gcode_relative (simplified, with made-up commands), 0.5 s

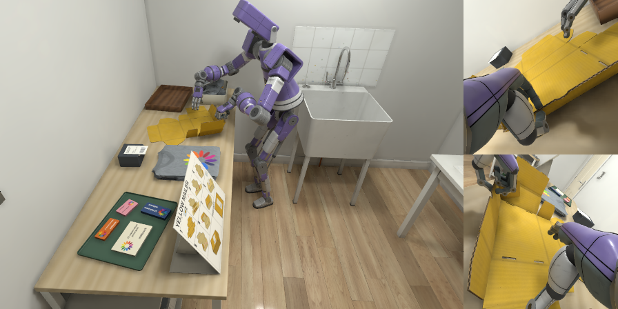R 465 -166 862, 6 13 -99, 42 90 14, 96, tips 15 -36 106, 22 130 107, 4 130 108, -13 131 104. L 362 35 851, 11 0 -99, -99 -5 -11, 0, tips 18 -36 106, 19 -53 107, 7 -43 73, -10 -40 65. Base. Camera 806 1618 1796, -25 -76 -60, -95 30 3

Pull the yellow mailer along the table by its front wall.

T2 G91 G1 X-19.1 Y13.7 Z-0.1 A0.1 B0.0 C-2.8 S0.0
T2 M100 (thumb) 0.6 -4.1 -1.9
T2 M100 (index) 0.2 2.3 -2.0
T2 M100 (middle) 0.1 -0.1 -4.5
T2 M100 (ring) 0.0 -0.1 -4.4
